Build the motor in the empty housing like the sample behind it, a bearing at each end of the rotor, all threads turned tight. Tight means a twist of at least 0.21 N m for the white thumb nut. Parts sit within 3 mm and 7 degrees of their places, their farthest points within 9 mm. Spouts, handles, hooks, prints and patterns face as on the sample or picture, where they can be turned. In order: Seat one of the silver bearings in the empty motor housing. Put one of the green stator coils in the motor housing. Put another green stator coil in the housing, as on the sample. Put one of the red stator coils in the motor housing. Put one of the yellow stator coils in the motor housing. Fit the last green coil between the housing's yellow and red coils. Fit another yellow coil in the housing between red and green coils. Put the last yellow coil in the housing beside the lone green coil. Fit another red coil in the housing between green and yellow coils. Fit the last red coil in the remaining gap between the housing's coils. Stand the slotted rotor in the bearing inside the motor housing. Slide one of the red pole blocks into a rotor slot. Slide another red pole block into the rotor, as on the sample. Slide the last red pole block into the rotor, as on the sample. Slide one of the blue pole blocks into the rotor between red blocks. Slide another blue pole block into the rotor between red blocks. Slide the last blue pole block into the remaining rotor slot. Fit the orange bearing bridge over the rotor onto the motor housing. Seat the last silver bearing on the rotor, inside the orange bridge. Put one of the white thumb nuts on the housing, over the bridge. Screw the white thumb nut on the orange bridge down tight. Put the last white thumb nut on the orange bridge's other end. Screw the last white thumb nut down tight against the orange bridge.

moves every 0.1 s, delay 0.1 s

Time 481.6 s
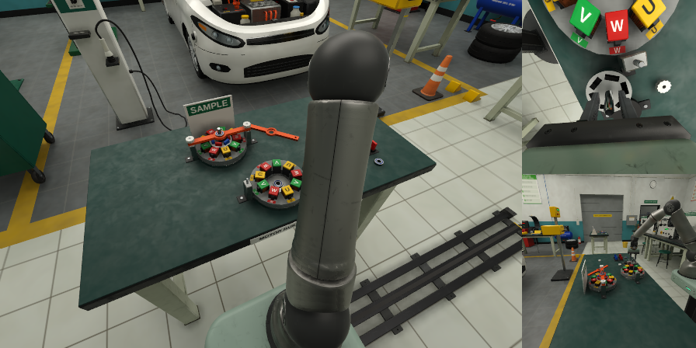C549 R559652384500600500479500598033e528534323

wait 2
R500499500
R500496500
R500490500
R500481500
R501472501
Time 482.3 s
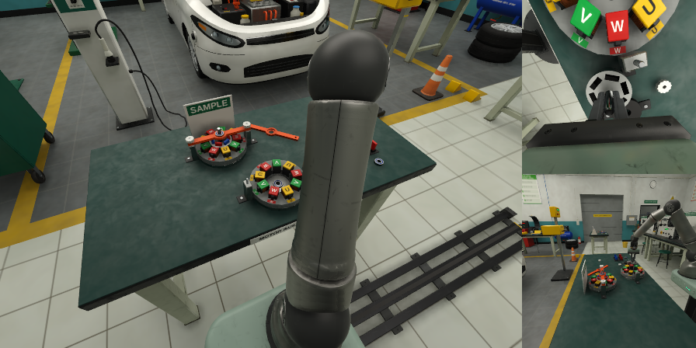C549 R559652383500600500479500598015e528534322

R501458501
R499451500500500500500
R493451499500498500500
R485455499500495500500
R473461499501492500500
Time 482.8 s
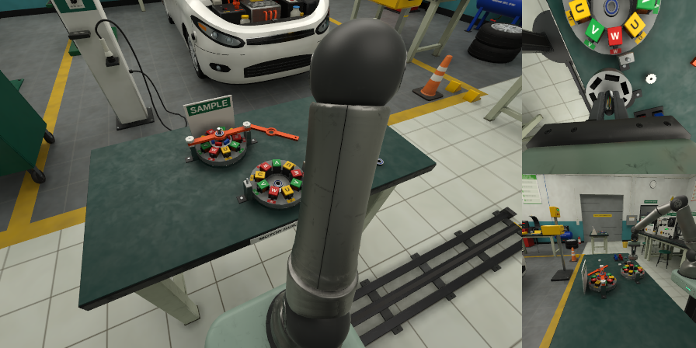C549 R558632384500600499478501598015e526528312

R463469497501489500500
R457479496501487500500
R455488495500486500500
R454498495500486500500
R455506496500486500500
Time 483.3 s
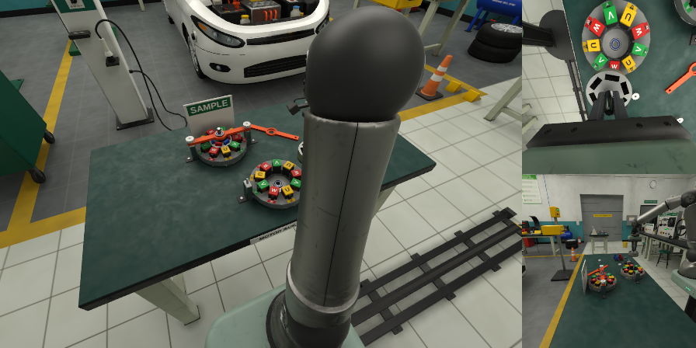C549 R538619382500600500458500591015e522524301

R459515496500487500500
R464522497500489500500
R474526497500492500500
R485526498500495500500
R494518499
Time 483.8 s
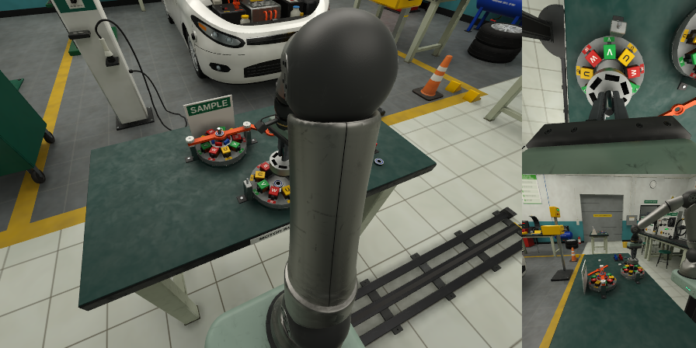C549 R517631380500600500439500579015e517524302

R498509499
R500501499
hold
hold
hold
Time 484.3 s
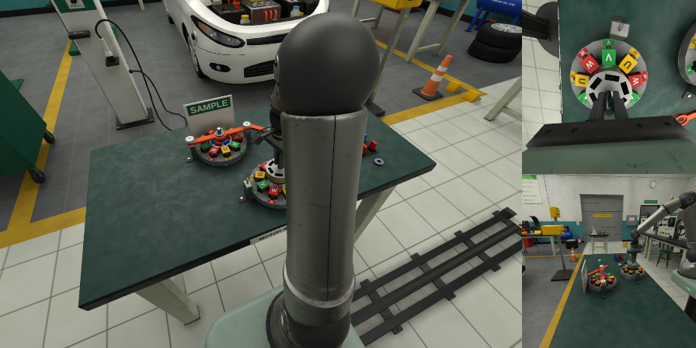C549 R515638379500600500438500578015e516526306

hold
R500500500
R500505500
R500509499
R500509499500499500500
R500509499
R500509500
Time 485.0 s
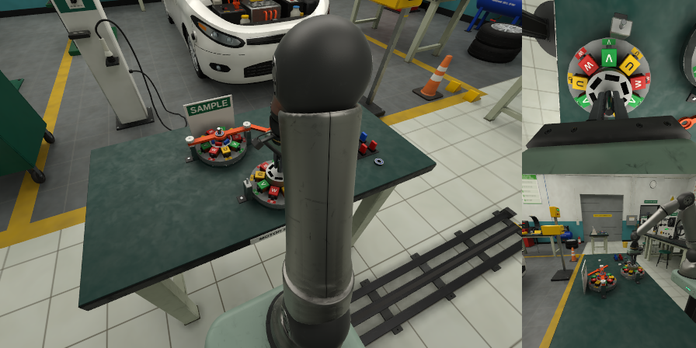C549 R515643379500600500437500578015e515527309

R500509499
R500509499
R500508499
R500508500
R500507500
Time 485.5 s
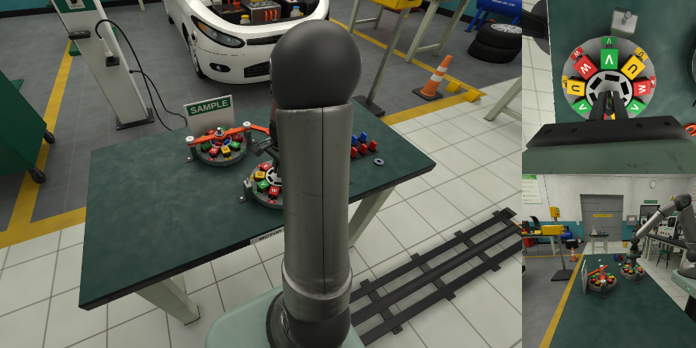C549 R515649380500600500437500578015e514529313

R500505499
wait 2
R500501499
R500502499500500500510
R500501499500500500507
R500500500
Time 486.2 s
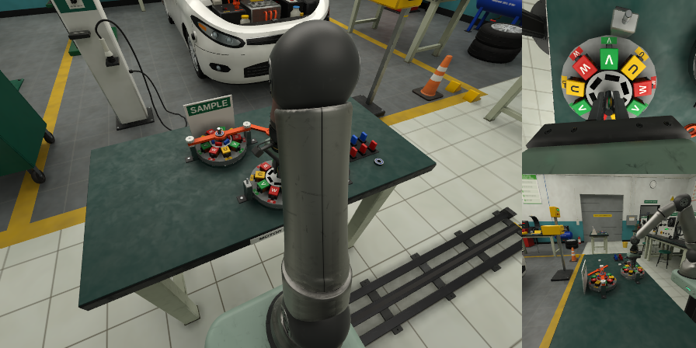C549 R515650380500600500437500578025e514529313

hold
R500498500
R500491500
R500481500
R501466500
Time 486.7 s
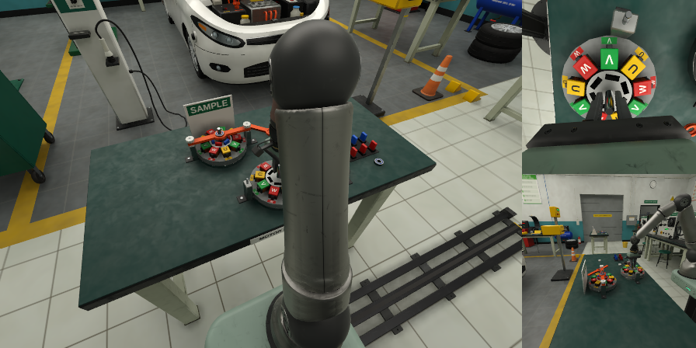C549 R515648379500600500437500578022e514529312

R505455502500498500500
R520454510500491500500
R536460518499483500500
R548471525499477500500
R555482528500474500503
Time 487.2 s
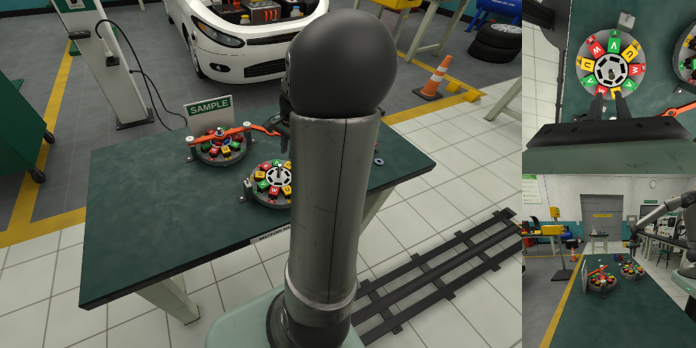C549 R524626384500600500427500568022e519525304

R558492530500472500500
R559498530500471500500e526515530
R560504530500471500500
R560509530500471500503
R558515530501472499500
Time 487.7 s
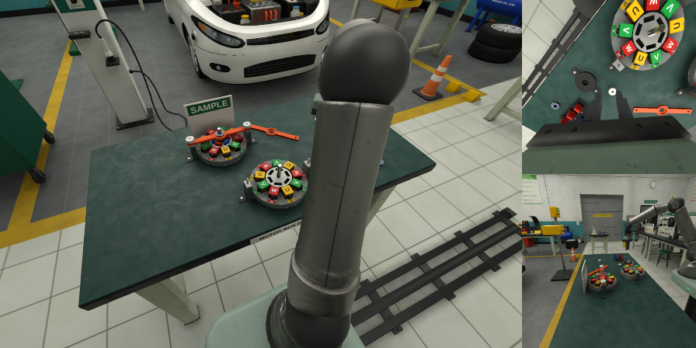C549 R556622400500600500402500522025e531532319

R557521529501473499500
R554529526500474500500
R548537525500476500500
R538544520501481500500
R526546514501487500500
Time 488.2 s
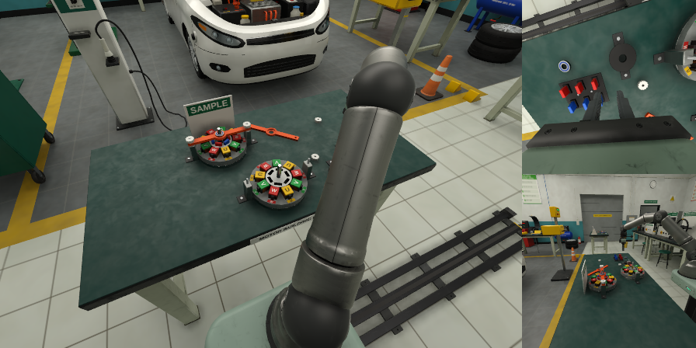C549 R586635415500600499404499472028e550551337

R513537508501493499500
R504525504501497499500
R501512501
hold
hold
